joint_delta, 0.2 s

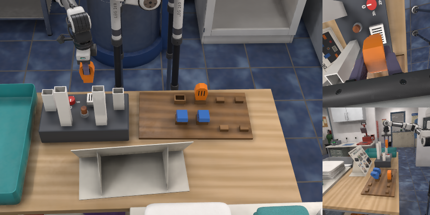R joints 84 106 -76 99 108 -101 -70, 655 -256 288, 0 1 -100, -100 2 0, 31. Torso joints 684. Base. Camera 1937 -79 1541, -65 6 -76, 6 100 3

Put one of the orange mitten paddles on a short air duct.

R499497486410473488408469 T499 B500500500
